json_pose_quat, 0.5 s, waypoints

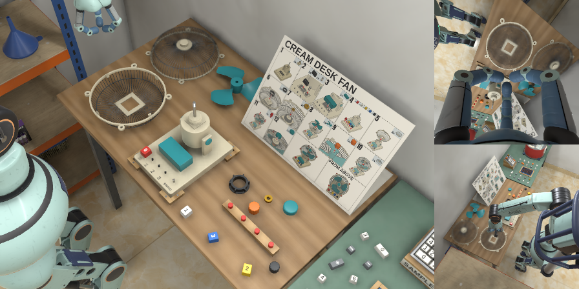R 360 132 311, 1 0 -100, 100 -1 1, 12, tips 0 -14 133, 12 7 132, -12 7 133. Base. Camera -75 -794 1168, 39 43 -81, 74 -67 0
{"arm": {"position": [0.360, 0.132, 0.311], "rotation": [0.003, 0.709, 0.705, 0.003], "gripper": 0.012, "thumb": [0.000, -0.014, 0.133], "index": [0.012, 0.007, 0.132], "middle": [-0.012, 0.007, 0.133]}, "base": [0.000, 0.000, 0.000]}

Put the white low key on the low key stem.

{"arm": {"position": [0.353, 0.093, 0.298], "gripper": 0.032, "thumb": [0.000, -0.024, 0.133], "index": [0.021, 0.012, 0.132], "middle": [-0.021, 0.012, 0.133]}}
